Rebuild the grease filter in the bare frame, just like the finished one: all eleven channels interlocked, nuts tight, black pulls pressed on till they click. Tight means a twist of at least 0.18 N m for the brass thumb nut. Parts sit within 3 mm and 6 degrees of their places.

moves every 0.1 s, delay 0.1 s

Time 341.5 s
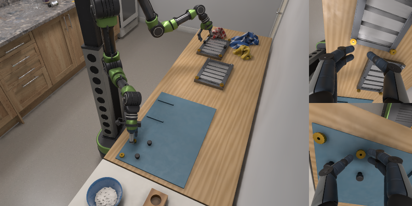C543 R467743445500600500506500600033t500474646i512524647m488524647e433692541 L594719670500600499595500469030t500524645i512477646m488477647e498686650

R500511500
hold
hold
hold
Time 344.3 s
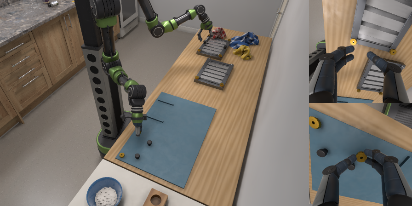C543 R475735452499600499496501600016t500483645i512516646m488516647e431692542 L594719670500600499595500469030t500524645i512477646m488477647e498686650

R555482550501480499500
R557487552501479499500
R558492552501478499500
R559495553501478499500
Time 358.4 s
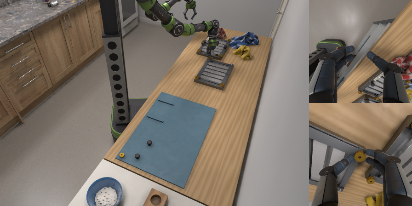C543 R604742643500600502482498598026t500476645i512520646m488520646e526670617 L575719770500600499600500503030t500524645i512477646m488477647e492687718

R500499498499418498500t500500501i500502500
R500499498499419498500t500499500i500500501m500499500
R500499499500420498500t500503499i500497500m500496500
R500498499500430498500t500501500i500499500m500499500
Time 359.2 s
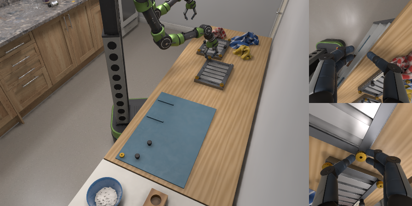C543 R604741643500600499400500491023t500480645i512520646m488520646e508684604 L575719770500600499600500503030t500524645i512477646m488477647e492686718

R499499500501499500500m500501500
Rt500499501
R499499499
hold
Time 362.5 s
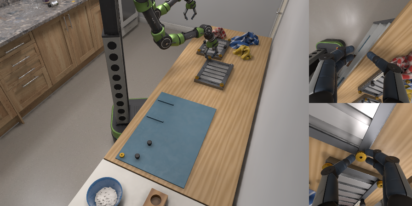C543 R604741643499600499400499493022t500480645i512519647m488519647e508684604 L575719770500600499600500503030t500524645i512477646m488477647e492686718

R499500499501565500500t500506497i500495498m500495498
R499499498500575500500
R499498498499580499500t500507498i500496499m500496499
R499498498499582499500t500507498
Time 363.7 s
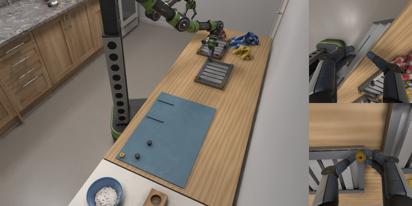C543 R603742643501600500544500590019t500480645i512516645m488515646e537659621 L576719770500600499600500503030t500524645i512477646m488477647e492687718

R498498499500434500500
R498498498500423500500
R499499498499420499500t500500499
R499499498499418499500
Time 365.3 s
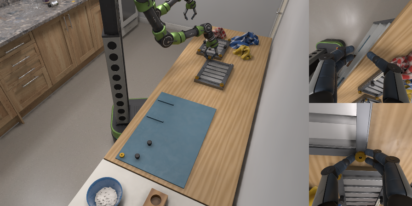C543 R603742643499600501409499541021t500479645i512518646m488517646e512682608 L576719770500600499600500503030t500524645i512477646m488477647e492686718

R499498498499582499500t500510497i500493498m500494498
R498497498499582500500
R498497499499582501500
R498497499499580501500t500508497i500495498m500496499
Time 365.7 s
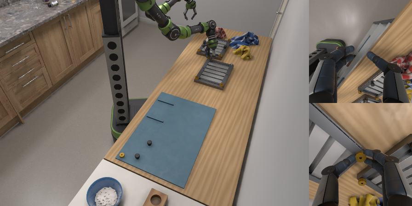C543 R603742643501600502473498596017t500481645i512516646m488514645e524673616 L576719769500600499600500503030t500524645i512477646m488477647e492687718

R498497499499563501500t500503499i500498500m500499500
Rt500499500i500501500m500501500
R498497498499499501500t500499500i500502500m500502500
R498498499500463501500t500497500i500503500m500503500
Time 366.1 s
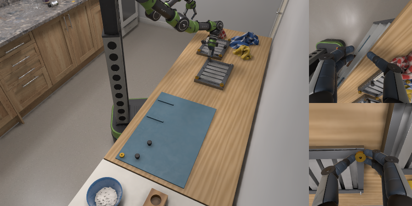C543 R604742643501600500543499590018t500480645i512517646m488515645e537660620 L576719770500600499600500503030t500524645i512477646m488477647e492687718

R498498499500437501500i500503500m500504500
R498499498500424501500m500503500
R499498498499420500500
R499499498499419499500
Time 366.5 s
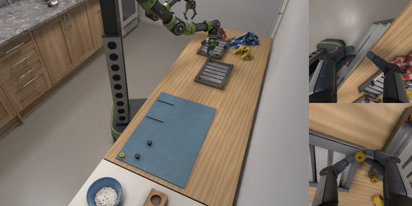C543 R604742643500600501495499600025t500477645i512520646m488518645e528668618 L575719770500600499600500503030t500524645i512477646m488477647e492687718

R499499498499418499500i500502500m500503500
R500499498499418498500t500501500i500500501m500502501
R500498498500419498500t500502500i500499500m500500501
R500498499500421498500t500505499i500495499m500496500
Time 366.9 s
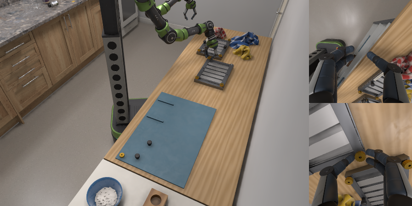C543 R603742643498600500420498560027t500477645i512521646m488520646e515680611 L576719770500600499600500503030t500524645i512477646m488477647e492687718

R501498499501438497500t500499500i500499500m500501500
R501498499501461497500t500500501i500501501m500501501
Rt500499501i500502501m500502501
hold
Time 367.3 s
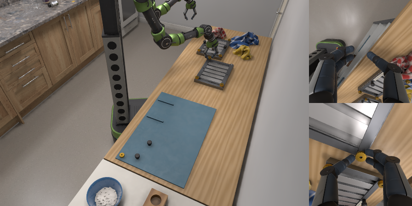C543 R604742643500600499400500493024t500478645i512519646m488520646e508684604 L575719770500600499600500503030t500524645i512477646m488477647e492686718

L499499499
hold
R499500499t500502500i500498500m500497500
Rt500503499i500498499m500497499
R499500499500502500500t500506498i500495498m500495498
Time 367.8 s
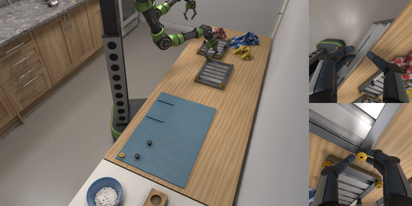C543 R604741643501600500401501488024t500479646i512520647m488520647e507685604 L576719770500600499600500503030t500524645i512477646m488477647e492686718

R499500499500518501500t500509497i500492498m500493498
R499500499500540501500t500509497i500492498m500493498
R499499499500560500500t500509497i500492498m500493498
R499499499500573500500
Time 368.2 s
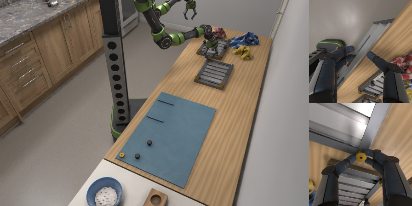C543 R604742643499600500400499510018t500482645i512517646m488516646e509684605 L575719769500600499600500503030t500524645i512477646m488477647e492686718

R499499499500579499500
R499499498499581499500i500494498m500495498
R498499499499582499500t500508497
R498499499499582500500m500496499
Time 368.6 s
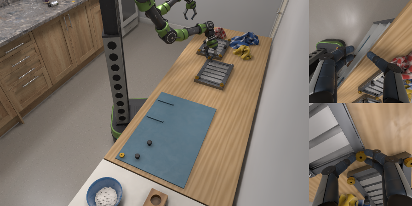C543 R604742643499600502439498580018t500481645i512517646m488516646e517678612 L576719769500600499600500503030t500524645i512477646m488477647e492687718

R498499499499582500500
R498498499499582501500i500495499
R497498499498568501500t500504499i500498500m500498500
R497498499499544502500t500501500i500501500m500501500
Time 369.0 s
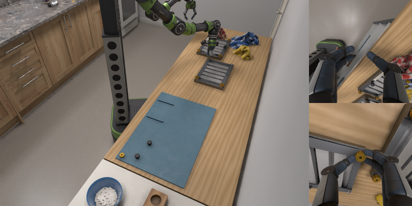C543 R603742643501600501522498598018t500480645i512516646m488515646e531666619 L575719769500600500600500503030t500524645i512477646m488477647e492687718

R498498499499507501500t500499500i500502500m500502500
R499499499500470501500t500498500i500503500m500503500
R499499499500442500500t500497500i500503500m500503500
R498499498500426500500i500503500m500503500
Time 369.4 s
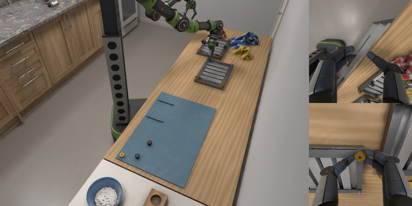C543 R604742643500600501528499596023t500477645i512518646m488517646e536661620 L576719770500600499600500503030t500524645i512477646m488477647e492687718

R498498497499420500500
R499498497499419499500
R500498498499418499500
R500499498499418498500m500501501
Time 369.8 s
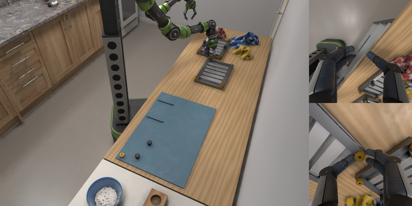C543 R604742643499600501448498585027t500476645i512521646m488520646e522674615 L575719770500600499600500503030t500524645i512477646m488477647e492687718

R500499498499419498500t500501500m500500501
R499499499500420498500t500504499i500497499m500497499
R500498499501434498500t500504501i500497501m500497500
R501498499501457497500i500497501
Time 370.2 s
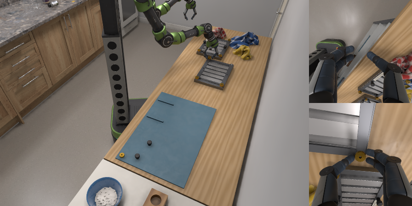C543 R603742643498600499401498515024t500478645i512520646m488519646e511683607 L575719770500600499600500503030t500524645i512477646m488477647e492687718

R501499499501492498500t500499500i500501500m500500501
R500500499501527499500t500504498i500497499m500496499
R499500499501554500500t500502500i500499500m500499500
R499499499500570500500
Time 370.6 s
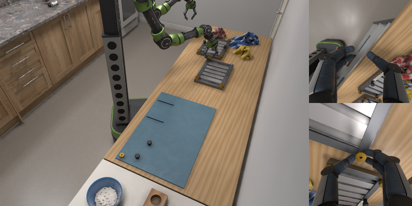C543 R603742643499600500400499507020t500480645i512518646m488517646e508684605 L575719769500600499600500503030t500524645i512477646m488477647e492686718

R499498498500578499500
R499498498499581499500t500502500
R499499497499582499500
R499498498499582500500t500503499
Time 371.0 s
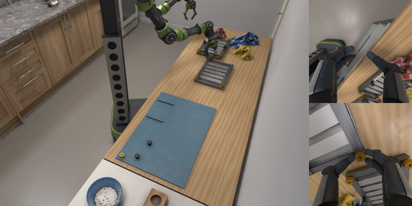C543 R604742643499600502436498577021t500479646i512518647m488517647e516679612 L576719770500600499600500503030t500524645i512477646m488477647e492687718

R498498498499582500500t500504499
R498497498499582501500t500504499
R496497498498571502500t500498499i500506500m500506500
R496497498499549502500t500497499i500506499
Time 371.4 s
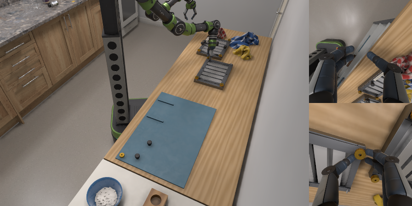C543 R604742643501600502518498598022t500479646i512519647m488517647e530667619 L576719769500600499600500503030t500524645i512477646m488477647e492687718

R496497498499523501500t500496499
R497497497500499500500i500502500
R498498498500484500500
R499499498500476500500m500501500
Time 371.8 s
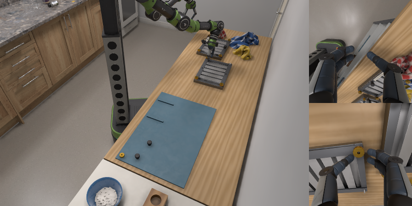C543 R603742643500600500540500591031t500475645i512524647m488523647e536660620 L575719770500600499600500503030t500524645i512477646m488477647e492687718

R499499499500473500500i500499500
R500499499500472500500
R500499499500465500500
R500499499500450500500
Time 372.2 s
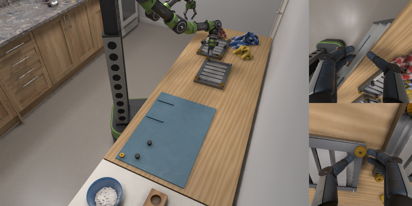C543 R603742643500600500516500599031t500475645i512524647m488524647e533664620 L576719770500600499600500503030t500524645i512477646m488477647e492687718

R499500499500435500500
R499499498500425499500
R499499498499420499500
R499499497499419498500
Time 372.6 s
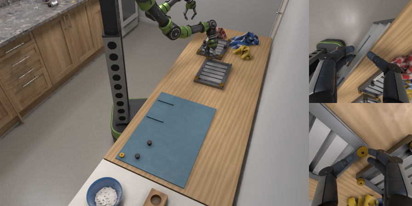C543 R604742644499600501451498587033t500475645i512526647m488524647e523673616 L575719770500600499600500503030t500524645i512477646m488477647e492687718

R499499497499419498500i500497499m500499500
R500499497500420498500t500503499i500493498m500496499
R502498498501429497500t500507498i500490497m500494498
R503498498501452497500t500509497i500488497m500492497
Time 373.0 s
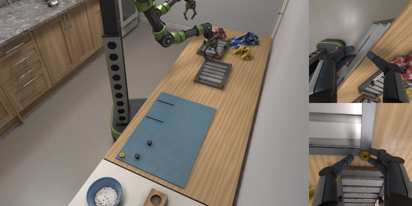C543 R603742644498600499402498520032t500476645i512528647m488523647e511682608 L575719770500600499600500503030t500524645i512477646m488477647e492687718

R503498497501483497500t500507498m500491498
R501498498501520499500t500505499i500492499
R500499498501549500500t500504500i500493499m500493499
R500499498501568500500i500493499
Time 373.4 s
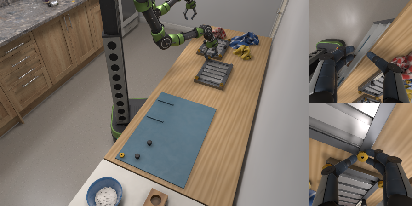C543 R603742643499600499400499503018t500484643i512520646m488519646e508684605 L576719769500600499600500503030t500524645i512477646m488477647e492686718

R501499499500578499500t500505499m500493499
R501498499500582499500t500506498
R501498499499583499500i500494498
R500498500499583499500
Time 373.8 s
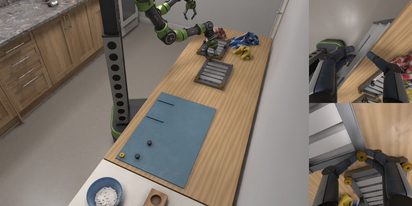C543 R603742642499600502441498580017t500484643i512519646m488516646e518677613 L575719769500600499600500503030t500524645i512477646m488477647e492686718

R500498500498583499500
R500498500498583500500t500507498i500495499
R500498499498576500500t500505499i500497500m500497499
R499498498498555501500t500502500i500499500m500499500
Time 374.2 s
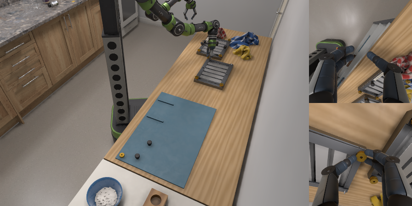C543 R603742643501600502512498599017t500483643i512518646m488516646e529668618 L575719769500600500600500503030t500524645i512477646m488477647e492686718

R498498497499525501500t500499500i500502500m500501500
R499498498500485500500t500498500i500503500m500503500
R499499498500453500500t500498500i500504500m500503500
R499499498500432500500m500503500
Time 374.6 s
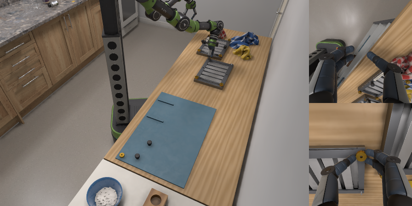C543 R604742643501600501534499594021t500481644i512520646m488517646e537660621 L576719770500600499600500503030t500524645i512477646m488477647e492687718

R498498498499423500500t500499499i500501500
R498498498499419499500
R499498498499418499500t500499500m500503500
R499499498499418499500t500498501i500501500m500503500
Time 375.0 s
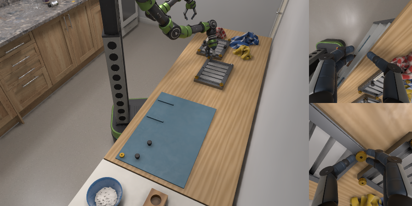C543 R603742643499600501446498584024t500479643i512522646m488520646e520676614 L575719770500600499600500503030t500524645i512477646m488477647e492687718

R500499498499419498500t500496502m500501500
R500499499500420498500t500500501i500498500m500497500
R500498499500426498500t500498501i500501500m500501500
R501498499501447497500t500503500i500498500m500498500
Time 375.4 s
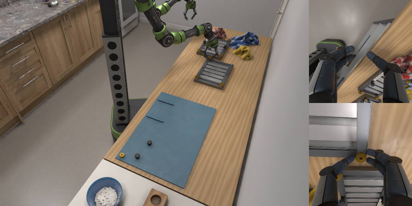C543 R603742643498600500403498524027t500477645i512522646m488520646e511682608 L575719770500600499600500503030t500524645i512477646m488477647e492687718

Rt500499501i500501501m500501501
R501499499501487498500t500503500i500498500m500497500
Rt500499500i500501500m500501500
Rt500501500i500499500m500501500
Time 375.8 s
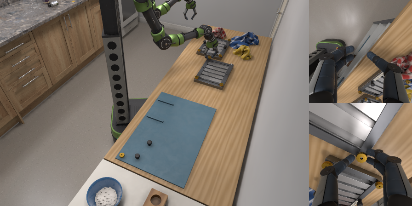C543 R604742643501600500401500488025t500478645i512521646m488520647e508685604 L575719770500600499600500503030t500524645i512477646m488477647e492686718

Rm500501500
hold
Rm500499500
hold
R498499499
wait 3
R499500500500501500500t500503500i500497500m500497500
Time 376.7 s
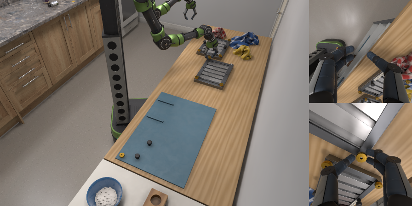C543 R604741643501600500401501487025t500479645i512521646m488520647e507685604 L575719770500600499600500503030t500524645i512477646m488477647e492687718

R499500501500505500500t500503499i500498499m500497499
R498500501500524501500t500502500i500497500m500498500
R498499501501546501500t500502500i500499500m500498500
R498499500501565500500t500504499i500498500m500497499
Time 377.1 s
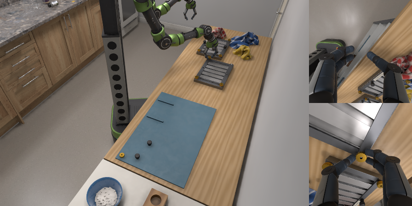C543 R604742644500600500400500499021t500480645i512518646m488518646e508684604 L576719769500600499600500503030t500524645i512477646m488477647e492687718

R499499498500575500500t500506498i500497499m500496499
R499499498499580499500t500507498
R499498497498582499500t500507498i500497499m500497499
R498498498498582500500t500507498
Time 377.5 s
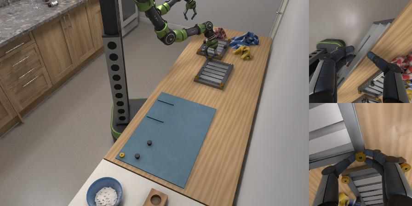C543 R603742644500600502436498577018t500481645i512517646m488516646e517678613 L576719770500600499600500503030t500524645i512477646m488477647e492687718

R498498498499582500500i500497499m500497499
R498498498499582501500t500508498i500495499m500496499
R497498498499579501500t500506498i500497499m500497499
R497497498499560502500t500502499i500499500m500499500
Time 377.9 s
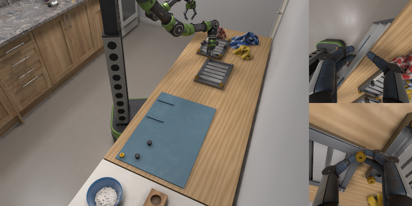C543 R603742643501600502507498600017t500481645i512517646m488515645e528669618 L576719769500600499600500503030t500524645i512477646m488477647e492687718

R497497498499535501500t500499500i500501500m500501500
R498497498499498501500t500498500i500502500m500503500
R498498499500466501500t500497500i500504500m500504500
R499498499500443500500t500496500i500504500m500504500
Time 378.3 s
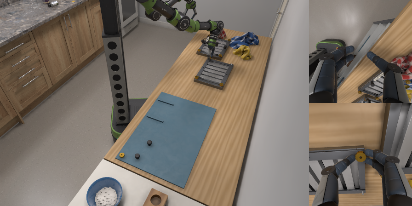C543 R603742643501600500539500592021t500479645i512518646m488517646e537659621 L576719770500600499600500503030t500524645i512477646m488477647e492687718

R498499498500433500500
R499499498499429500500i500501500
R499499498499428499500i500501500m500502500
R500499498499428499500i500501500m500503500
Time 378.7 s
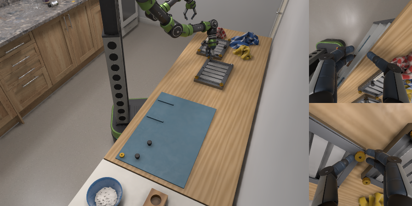C543 R603742644500600501472499596028t500476645i512521646m488520646e526670618 L575719770500600499600500503030t500524645i512477646m488477647e492687718

R499499498499428499500t500502500i500499501m500500501
R499498498499428499500t500503499i500499500m500499500
R499498498500430498500t500502500i500499500m500499500
R500498498500448498500t500500501
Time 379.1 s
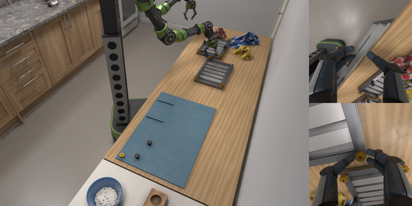C543 R603742644498600500413499549026t500478645i512521646m488521646e514680611 L576719770500600499600500503030t500524645i512477646m488477647e492687718

R500499499500472498500t500503500i500497500m500498500
R500500499500506499500t500502500i500498500
R499500499501536500500t500503499i500499500m500499500
R499500499501556500500t500506498i500496499m500496499
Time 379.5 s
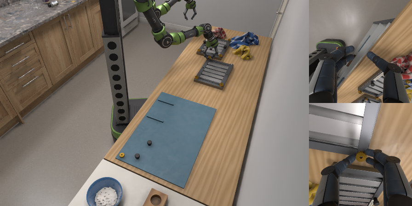C543 R603742644500600500403500524023t500480645i512519646m488519646e510683607 L575719769500600499600500503030t500524645i512477646m488477647e492686718

R499499498500567499500t500510497i500493498m500493498
R499499498499570499500t500510497i500493498m500493498
R498498498499572500500
R498498498499572500500t500509497i500493498
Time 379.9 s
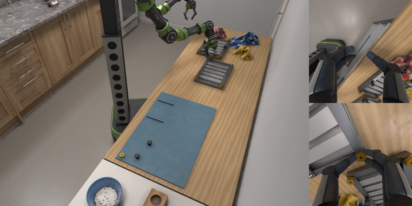C543 R604742643500600501440499580017t500482645i512517646m488516645e517678613 L576719770500600499600500503030t500524645i512477646m488477647e492687718

R498498499499572500500m500496499
R497498499499572501500
R497498499499570501500t500507497i500495498m500497499
R497497499499553501500t500503499i500498500m500499500
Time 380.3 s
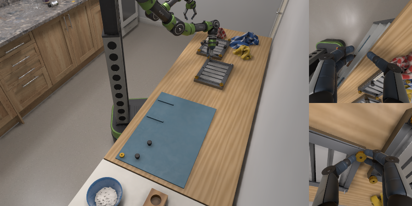C543 R603742643501600501512499599017t500482645i512517646m488515645e529667619 L575719769500600499600500503030t500524645i512477646m488477647e492687718

R497497499499530501500t500499500i500501500m500501500
R498498499500493501500t500498500i500502500m500503500
R499498499501460501500t500497500i500504500m500504500
R499499499501436500500
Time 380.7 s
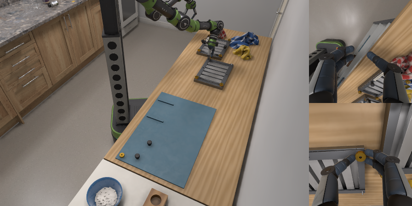C543 R603742644500600500538500592021t500479645i512519646m488517645e537659621 L576719770500600499600500503030t500524645i512477646m488477647e492687718

R498498498500424500500
R498499498499420499500
R499499498499419499500t500499500m500502501
R499499498499419499500t500502500i500498500m500500501
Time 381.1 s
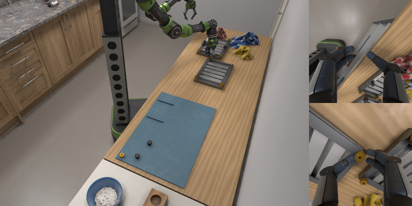C543 R603742644499600502462498592026t500477645i512521646m488520645e524672617 L575719770500600499600500503030t500524645i512477646m488477647e492687718

R500498498499421498500t500506499i500495499m500497500
R500498498499440498500t500510497i500492498m500493498
R500498498i500494498
R500499499500484498500t500498501i500503501m500503501
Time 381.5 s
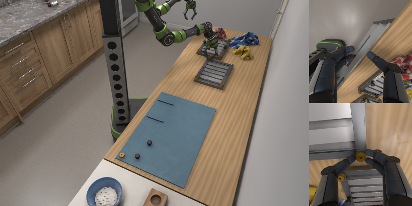C543 R603742644499600500408499540019t500481644i512517645m488517645e513681609 L576719769500600499600500503030t500524645i512477646m488477647e492687718

Rt500496502
R499499499t500495502i500504502m500505502
Rt500498501i500503501m500502501
Ri500501500
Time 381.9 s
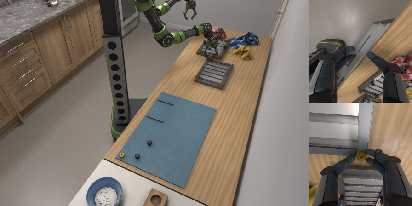C543 R604742644500600500405500532026t500478646i512521647m488521647e511682608 L575719770500600499600500503030t500524645i512477646m488477647e492686718

Ri500499500
hold
R499500499t500504500i500496500m500496500
Rt500506500i500494500m500494500
Rt500506500m500494500
Ri500494500m500494500
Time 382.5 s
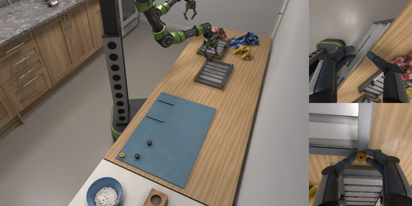C543 R604742644500600500405500532021t500481646i512518647m488518647e510683608 L576719770500600499600500503030t500524645i512477646m488477647e492687718

Rt500506498i500496498m500496498
Rt500515493i500488495m500488495
Rt500524487i500482491m500482491
Rt500526486i500480491m500480491
R499499499500501500500m500480491
